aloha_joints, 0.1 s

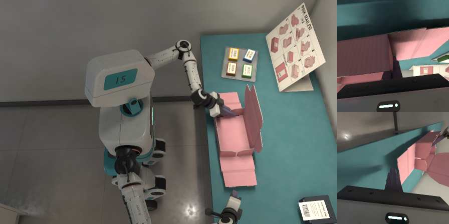R joints 95 76 -102 92 131 -57 25, 512 -313 952, 30 65 -70, 30 64 71, 0. L joints 78 37 -88 119 32 -82 89, 557 111 936, 73 -3 -68, -4 100 -9, 3. Torso joints 345. Base. Camera 275 -613 2329, -4 47 -88, 100 -1 -5
[1.357, 0.654, -1.535, 2.074, 0.563, -1.424, 1.556, 0.02, 1.650, 1.331, -1.777, 1.597, 2.294, -0.996, 0.438, 0.00, 0.345, 0.000, 0.000, 0.000]

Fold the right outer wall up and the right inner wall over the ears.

[1.352, 0.668, -1.537, 2.102, 0.556, -1.426, 1.556, 0.04, 1.593, 1.259, -1.773, 1.575, 2.307, -0.982, 0.378, 0.00, 0.345, 0.000, 0.000, 0.000]
